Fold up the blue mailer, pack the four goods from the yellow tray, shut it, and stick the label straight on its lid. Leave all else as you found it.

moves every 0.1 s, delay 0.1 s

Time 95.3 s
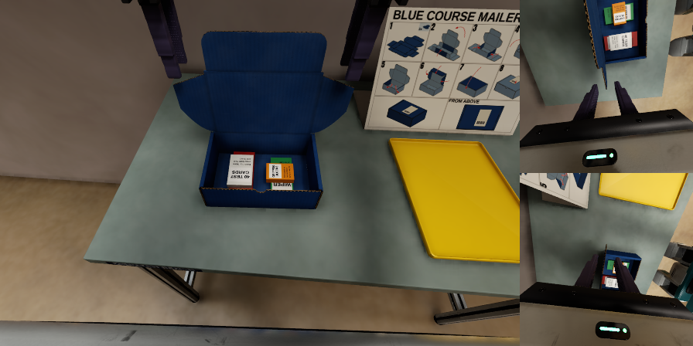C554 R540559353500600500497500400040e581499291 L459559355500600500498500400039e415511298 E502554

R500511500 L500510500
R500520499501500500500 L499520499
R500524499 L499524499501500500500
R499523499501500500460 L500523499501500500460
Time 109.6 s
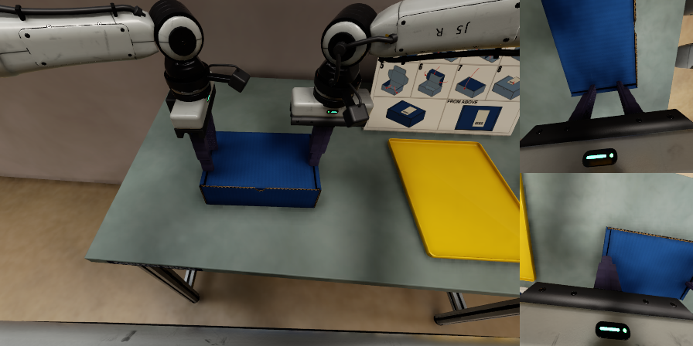C554 R528600333500600501400500502000e587509294 L470600335501600500497500400050e406524297 E502554

R499475501 L501475500e499486498
R499488499 L501488498
hold
L500501501
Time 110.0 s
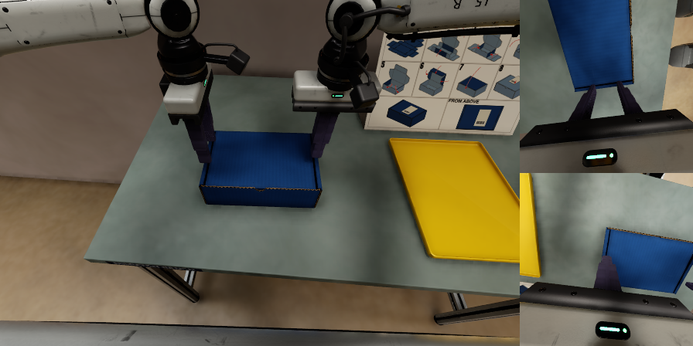C554 R528593332500600500400500502000e588505292 L470593334500600500497500400050e405520296 E502554

R504500500500498500540 L497499498
R524497498502490498540 L482491487
R545496497504482497540 L465483477
R554496495504478496540e539496475 L458480472
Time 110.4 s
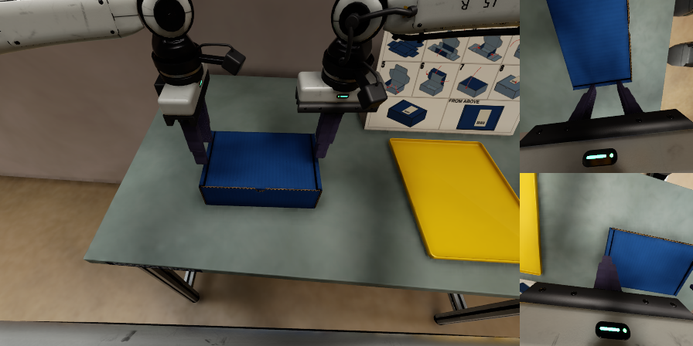C555 R532593332501600501400501495001e591505289 L467591331500600500497500400050e402519294 E502554

R555496495504478495523e538497472 L457480471
R555496495504478495500e538502470 L456480471
R555497495504478496500e537505467 L457480471
R555497496504478496500 L458480471
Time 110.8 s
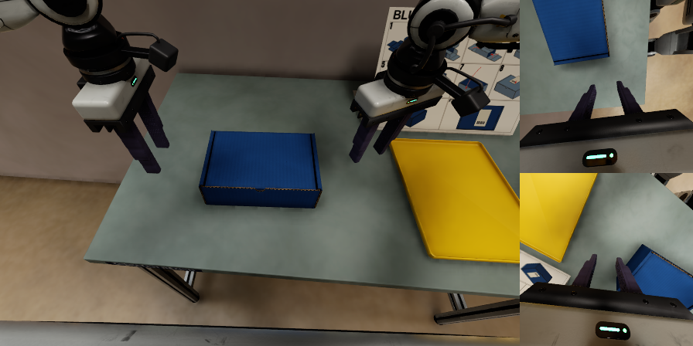C555 R553591330505600508406508467046e609505277 L450584320501600501497501400050e383517279 E502554

R555497496504477495500 L460482472
R554496496504477495500 L475489483
R554496496504478495500 L492496495
R555497496503478495500
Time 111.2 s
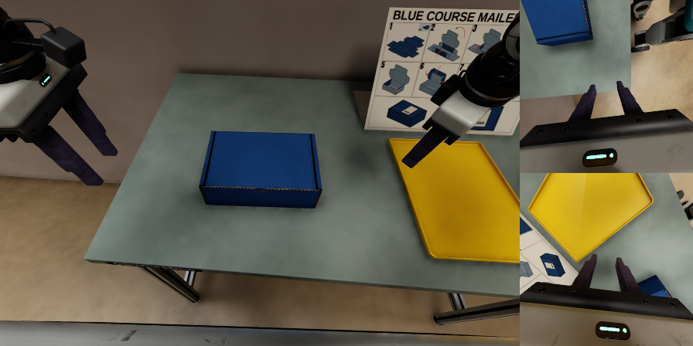C554 R581589328507598519427517434046e625510259 L432575308501600501497501400050e372518264 E502554

R555497496503478495500
R555496496504478495500
R555495496505477495500
R554496496504477495500
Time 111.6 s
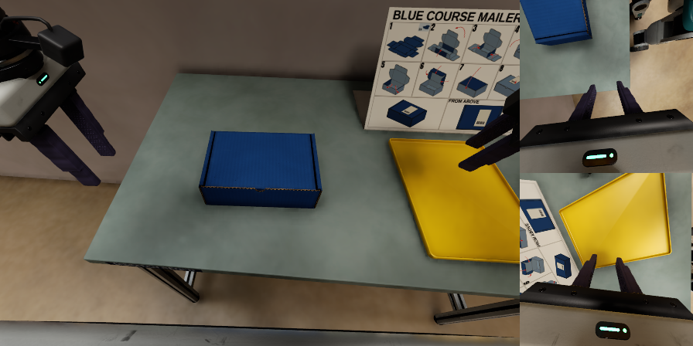C555 R606587326505596527454526415046e634521240 L432575308501600500497500400050e372518264 E502554

R554497496504478495500
R554496496504478495500
R555497495504478495500
R555497495503483496500
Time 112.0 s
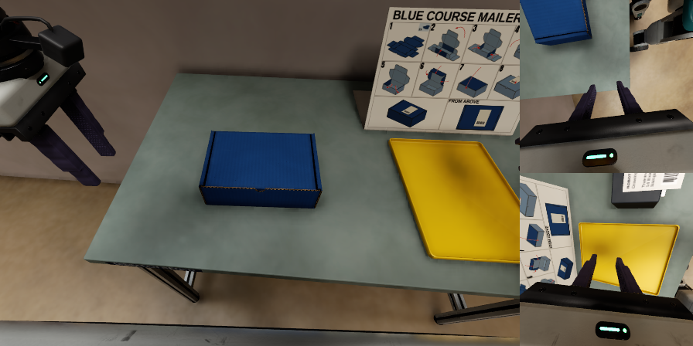C555 R630586325500594534488534407046e636529227 L432575308501600500497500400050e372518264 E502554

R554499496502490497500
R549506497
R541513497500499499500
R523510499
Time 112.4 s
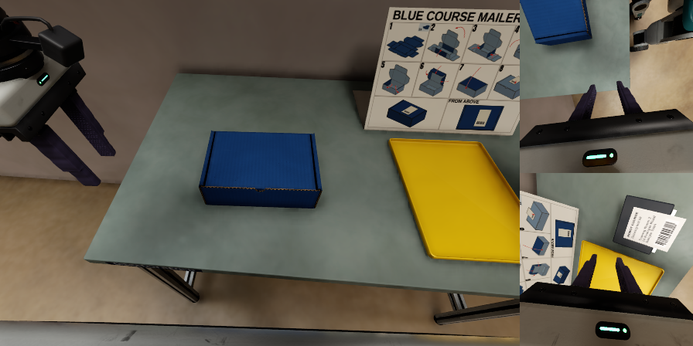C555 R654586323497593537505538407046e636530225 L432575308501600500497500400050e372518264 E502554

R507503500
hold
hold
hold
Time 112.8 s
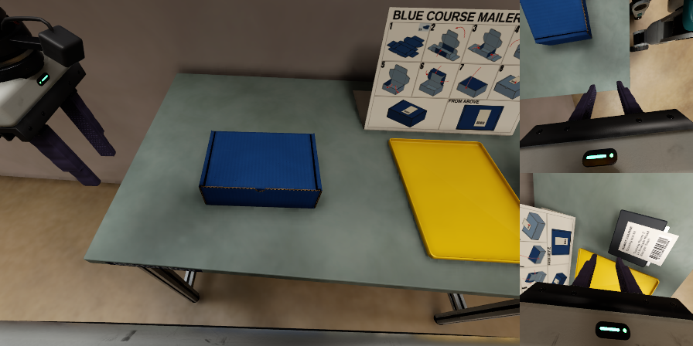C555 R660588322497593537506537407046e636530226 L432575308501600500497500400050e372518264 E502554

hold
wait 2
R500500499
hold
hold
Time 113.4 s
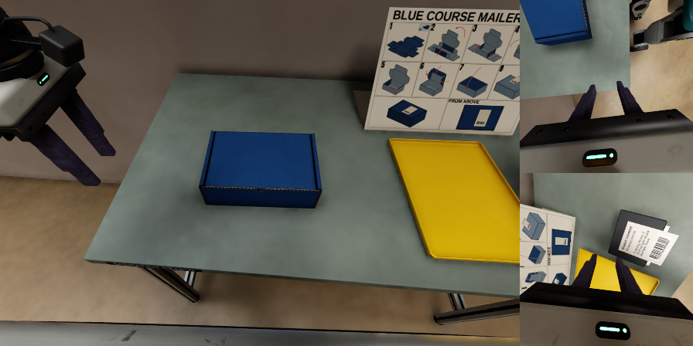C555 R660588322498593537506537407046e636530226 L432575308500600500497500400050e372518264 E502554

hold
B498500495
B492500481
B486500464
R501500497 B483501456
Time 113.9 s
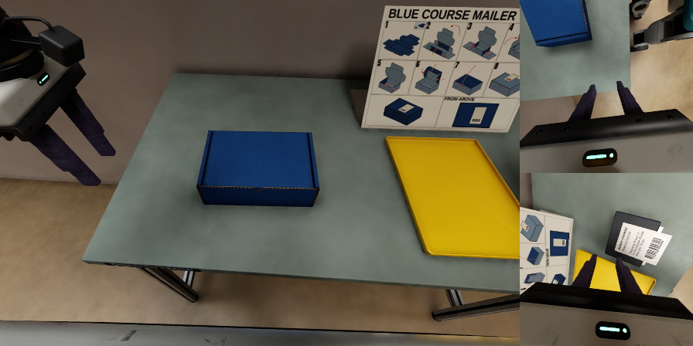C555 R660588322498593537506537407046e637530225 L432575308501600499497499400050e372518264 E502554

R501500498 L501499499 B485501460
B490500475
hold
R499500503 L499501501
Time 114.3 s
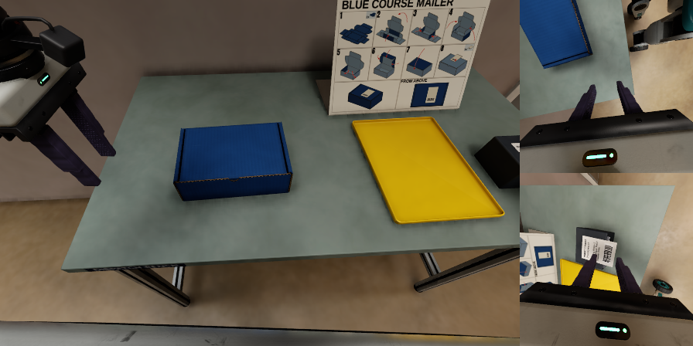C554 R660588322498593538506538408046e636530226 L432575308500600500497500400050e372518265 E502554

hold
hold
hold
hold
